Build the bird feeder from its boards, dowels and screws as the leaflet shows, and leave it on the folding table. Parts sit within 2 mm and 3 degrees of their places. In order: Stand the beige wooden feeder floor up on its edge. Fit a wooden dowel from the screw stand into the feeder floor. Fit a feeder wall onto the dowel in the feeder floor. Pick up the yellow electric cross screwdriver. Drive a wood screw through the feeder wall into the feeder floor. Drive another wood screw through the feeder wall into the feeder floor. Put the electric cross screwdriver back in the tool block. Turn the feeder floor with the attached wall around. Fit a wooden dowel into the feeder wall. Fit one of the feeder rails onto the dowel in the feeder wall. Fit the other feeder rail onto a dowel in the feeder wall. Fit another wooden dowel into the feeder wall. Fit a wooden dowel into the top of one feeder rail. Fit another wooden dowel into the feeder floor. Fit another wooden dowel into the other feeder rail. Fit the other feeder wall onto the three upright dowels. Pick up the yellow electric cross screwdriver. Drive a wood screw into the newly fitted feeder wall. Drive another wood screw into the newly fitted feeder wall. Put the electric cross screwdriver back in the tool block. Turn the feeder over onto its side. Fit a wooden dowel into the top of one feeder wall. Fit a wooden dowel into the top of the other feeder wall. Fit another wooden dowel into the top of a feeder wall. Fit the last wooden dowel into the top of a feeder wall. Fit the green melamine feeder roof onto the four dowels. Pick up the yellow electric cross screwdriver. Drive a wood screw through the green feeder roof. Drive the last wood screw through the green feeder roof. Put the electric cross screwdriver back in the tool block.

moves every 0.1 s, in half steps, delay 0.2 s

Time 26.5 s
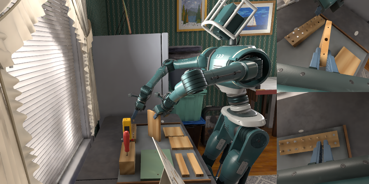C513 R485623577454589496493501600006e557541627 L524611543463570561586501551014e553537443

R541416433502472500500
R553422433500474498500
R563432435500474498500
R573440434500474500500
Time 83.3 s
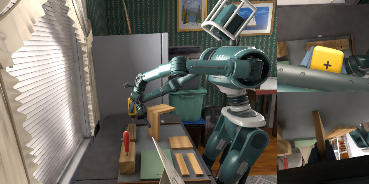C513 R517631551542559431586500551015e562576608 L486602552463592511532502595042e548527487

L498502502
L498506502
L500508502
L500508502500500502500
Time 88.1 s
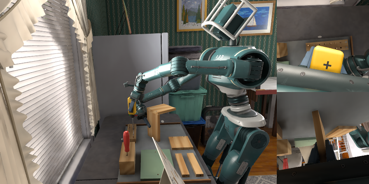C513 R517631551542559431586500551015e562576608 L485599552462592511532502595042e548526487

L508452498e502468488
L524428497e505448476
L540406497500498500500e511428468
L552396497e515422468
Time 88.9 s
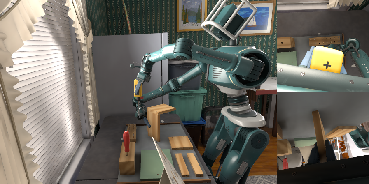C513 R517631551542559431586500551015e562576608 L497570551461591511531502595042e551507479

L566412513e528444497
L548462517500496500500
L526512519500496500500
L508532514
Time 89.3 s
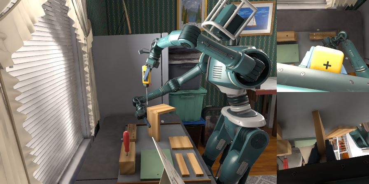C513 R517631551542559431586500551015e562576608 L510551553461591510529502596042e557493476

L502524506
L500512500
hold
hold
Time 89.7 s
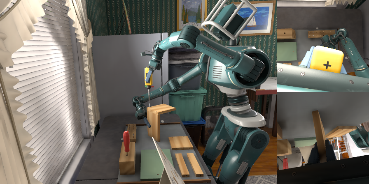C513 R517631551542559431586500551015e562576608 L512556555461592510527502596042e557494479

L508498498500498500500
L518496494
L528494493
L534494491
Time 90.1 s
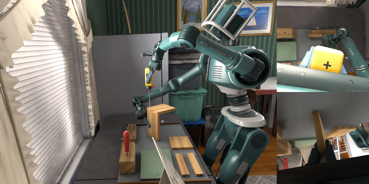C513 R517631551542559431586500551015e562576608 L513556555461592509527502596042e557494478

L532496493
L524496495
L512498496
hold
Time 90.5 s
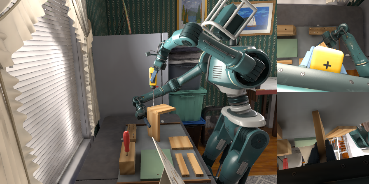C513 R517631551542559431586500551015e562576608 L520555553461591509527502596042e558491475

hold
hold
L488500504500500498500
L474500507e498506514
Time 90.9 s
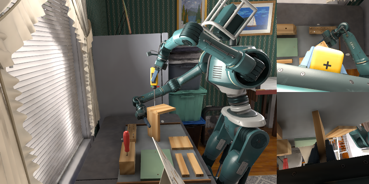C513 R517631551542559431586500551015e562576608 L521556553461591509527502596042e558491475

L462504511
L458504513
L470508507
L488512502
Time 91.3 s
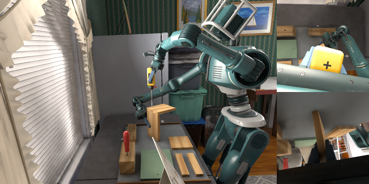C513 R517631551542559431586500551015e562576608 L515556555462592509527501596042e558493477

L498518500
L500524500
L500524500
L500520500
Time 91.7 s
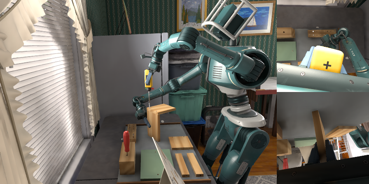C513 R517631551542559431586500551015e562576608 L512560555462592509527501596042e556495479

L502514500
L500516500
L500518500
L498522500
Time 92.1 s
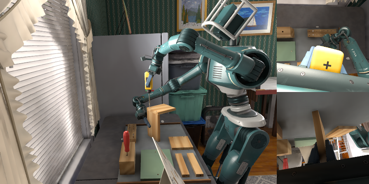C513 R517631552541559431586500551015e562576608 L512562555461592509526501596042e555497479

L500526500
L498530500
L498532500
L498536500
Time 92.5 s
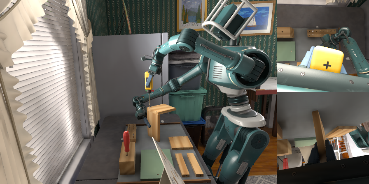C513 R517631552541559431586500551015e562576608 L513562555461592510526501597042e555497479

L498538500
Le496508504
L496538500
L496538502
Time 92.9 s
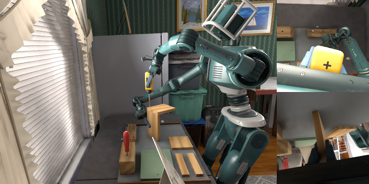C513 R517631552541559430586500551015e562576608 L513563555461592509526501597042e555497479

L496538502
hold
L496538500
L496538500
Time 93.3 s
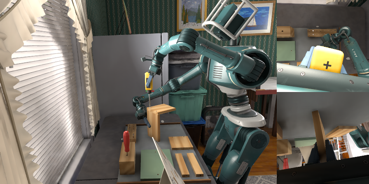C513 R517631552541559430586500551015e562576608 L513563555461592509526501597042e555497479

hold
L498538502
L498538502
hold
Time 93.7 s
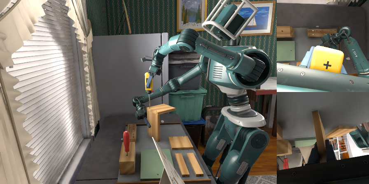C513 R517631552541559430586500551015e562576608 L513564555461592509526501597042e555497479

L496538500
L496538500
hold
L498538502
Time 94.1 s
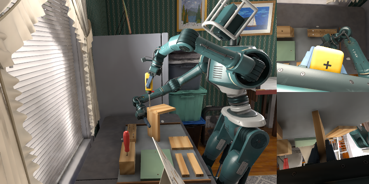C513 R517631552541559430586500551015e562576608 L513564555461592509526501597042e555497479

hold
L498538502
hold
L498538500
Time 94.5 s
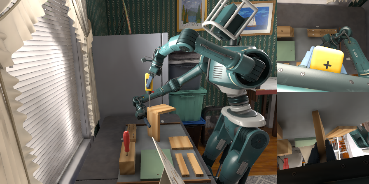C513 R517631552541559430586500551015e562576608 L513564555461592509525501597042e555497480

L498538500
hold
L498538502
L498538502
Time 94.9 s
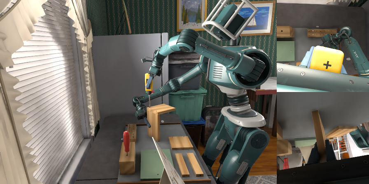C513 R517631552541559430586500551015e562576608 L513565555461592509525501597042e555497479

L498538502
L498538500
L498538500
hold
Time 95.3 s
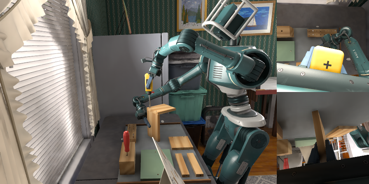C513 R517631552541559430586500551015e562576608 L513565555461592509525501597042e555498480

L498538502
L498538502
hold
L500540500
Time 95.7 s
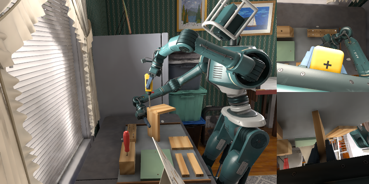C513 R517631552541559430586500550015e562576608 L512566555461592509525501597042e555498480

hold
hold
L498540500
hold
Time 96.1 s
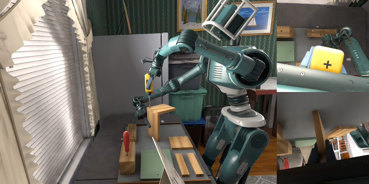C513 R517631552541559430586500550015e563576608 L513566555460591509525501597042e555498480

hold
L500540502
hold
L500540500
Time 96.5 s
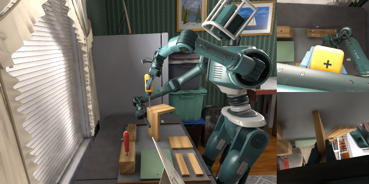C513 R517631552541559430586500550015e563576608 L512566555460591509525501597042e555498480

hold
hold
hold
hold
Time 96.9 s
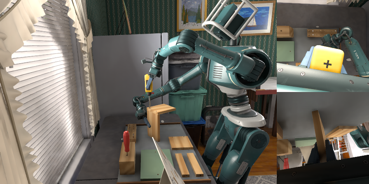C513 R517631552541559430586500550015e563576608 L512567555460591509525501597042e555498480

hold
hold
hold
hold
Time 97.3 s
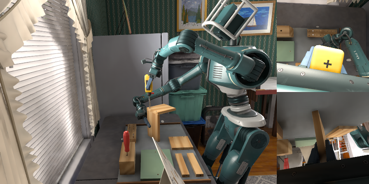C513 R517631552540559430587500550015e563576609 L512567555460591509524501597042e555498480

L500538500498506498500
hold
L500540500498506500500
L500542500
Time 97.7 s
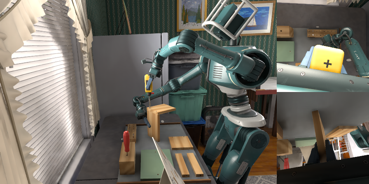C513 R517631552540559430587500550015e563576609 L512567555460591509525501597042e555498480

hold
hold
hold
hold
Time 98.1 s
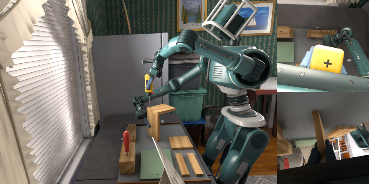C513 R517631552540559430587500550015e563576609 L512567555459591509525501597042e555498480

hold
R502492500 L500530500498504498500
R504478502500494500500 L500518500498502498500
R516448506502486510500 L500492498500500498500
R532416513506476522500 L496468492500500500500e508482494
